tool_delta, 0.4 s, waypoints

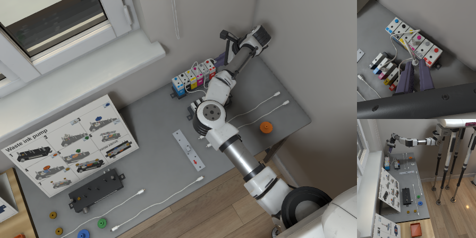R 74 1058 675, -59 80 10, 16 0 99, 12. Base. Camera 1245, -7 92 38, 100 8 0

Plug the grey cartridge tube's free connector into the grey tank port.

R521511537501531498488 B500500500
